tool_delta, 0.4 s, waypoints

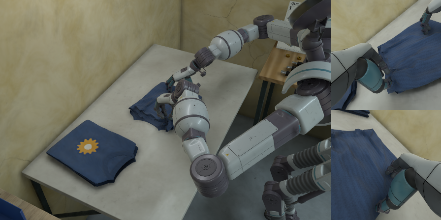R 72 1164 1483, -3 100 0, -99 -3 10, 93, tips 22 2 154, 30 115 155, 6 115 154. L -1 1107 1222, -1 100 1, 83 1 -56, 14, tips 22 -40 153, 30 -74 154, 5 -76 154. Base. Camera 1989, -1 66 75, 100 1 0

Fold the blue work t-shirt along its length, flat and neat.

R499498506502500500499t500500500i500498501m500499501 L500500504500500500490t500496499i500503499m500502500 B500500500
